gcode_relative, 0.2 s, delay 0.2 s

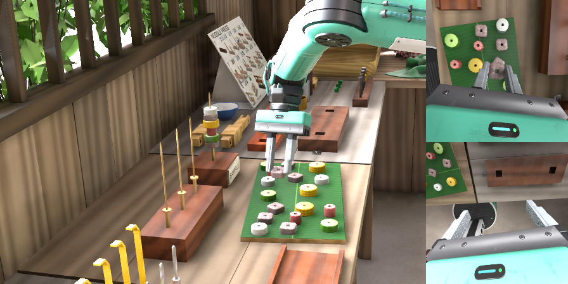R 472 -381 310, 0 0 -100, 0 -100 0, 110. L 583 65 112, 9 40 -91, 95 -30 -4, 30. Camera 476 1330 608, 18 -93 -32, -98 -17 -6

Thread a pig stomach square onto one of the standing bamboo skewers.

T2 G91 G1 X16.4 Y18.7 Z14.3 A-1.9 B0.3 C-8.0 S27.7
